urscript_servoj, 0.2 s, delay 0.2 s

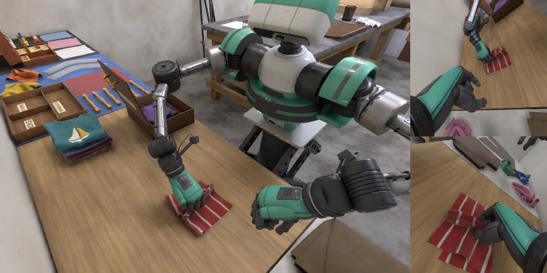R joints 89 26 -95 83 109 -53 -42, 488 36 13, -7 -2 -100, -1 100 -2, 0, tips 17 39 121, 19 56 122, 6 44 68, -10 40 61, -21 40 54. L joints 73 78 -53 108 112 -72 -45, 469 273 184, 9 0 -100, -34 94 -3, 19, tips 15 -23 125, 15 -71 126, 7 -44 74, -10 -40 66, -21 -39 59. Torso joints 224. Base. Camera 749 384 641, -51 -59 -63, -75 66 0
servoj([1.5477, 0.4502, -1.6616, 1.4459, 1.9081, -0.9253, -0.7367]) # right
rq_move(255) # right
set_thumb([0.017, 0.039, 0.121]) # right
set_index([0.019, 0.056, 0.122]) # right
set_middle([0.006, 0.044, 0.068]) # right
set_ring([-0.010, 0.040, 0.061]) # right
set_little([-0.021, 0.040, 0.054]) # right
servoj([1.2813, 1.3599, -0.9259, 1.8854, 1.9502, -1.2505, -0.7786]) # left
rq_move(204) # left
set_thumb([0.015, -0.023, 0.125]) # left
set_index([0.015, -0.071, 0.126]) # left
set_middle([0.007, -0.044, 0.074]) # left
set_ring([-0.010, -0.040, 0.066]) # left
set_little([-0.021, -0.039, 0.059]) # left
set_torso([0.224])
set_base([0.000, 0.000, 0.0000])

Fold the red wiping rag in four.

servoj([1.5409, 0.4466, -1.6644, 1.4393, 1.9067, -0.9237, -0.7415]) # right
set_thumb([0.016, 0.046, 0.120]) # right
set_index([0.017, 0.050, 0.121]) # right
set_middle([0.006, 0.044, 0.064]) # right
set_ring([-0.010, 0.041, 0.058]) # right
set_little([-0.022, 0.041, 0.052]) # right
servoj([1.2817, 1.3557, -0.9266, 1.8803, 1.9486, -1.2524, -0.7795]) # left
rq_move(203) # left
set_middle([0.006, -0.044, 0.074]) # left
set_base([0.000, 0.000, 0.0002])
